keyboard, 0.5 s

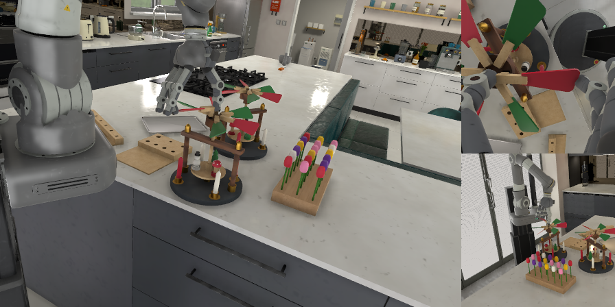R -60 286 891, 11 98 -17, -82 -1 -57, 113, tips 0 -71 176, 30 101 174, 0 65 178, -30 96 176. Base. Camera 569, 6 43 90, 99 -14 0

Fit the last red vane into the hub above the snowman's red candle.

> d1 f1 x15
